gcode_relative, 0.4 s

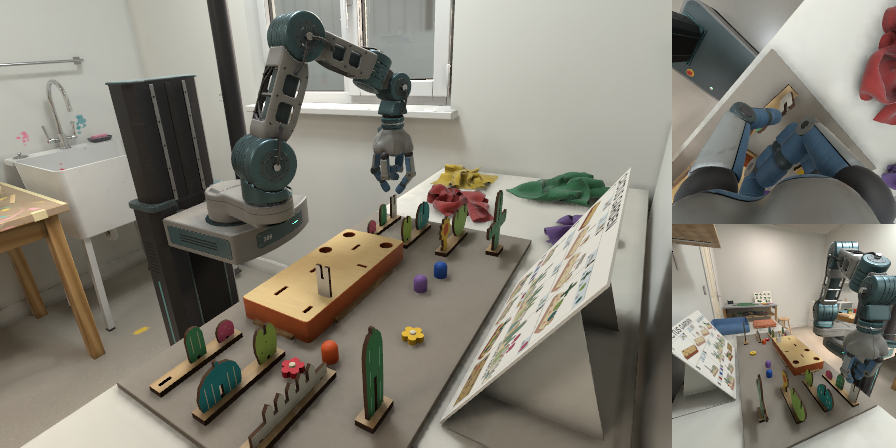R 368 293 117, 0 -1 -100, 100 -2 0, 16, tips 0 -18 157, -23 0 96, 0 18 158, 16 0 126. Base. Camera 839 -701 477, -51 76 -39, 84 53 -6

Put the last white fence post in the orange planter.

G91 G1 X-1.7 Y14.5 Z-27.7 A0.2 B0.3 C-1.0 S16.8
